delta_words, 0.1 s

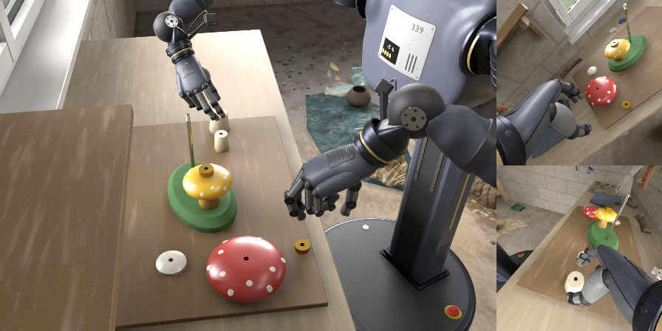R -85 706 1086, 47 88 4, 9 0 -100, 66, tips 15 6 124, 24 87 125, 6 87 125, -10 41 66, -21 39 60. L 112 578 587, 0 100 0, 100 0 -1, 54, tips 15 -12 124, 23 -81 125, 6 -81 126, -10 -40 66, -21 -39 59. Base. Camera 793, -1 64 77, 100 1 0

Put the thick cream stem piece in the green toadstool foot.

R down 9t500500500i500500500m500501500r500500500l500500500 L right 0 open 1t500500500i500500500m499499500r500500499l500500499
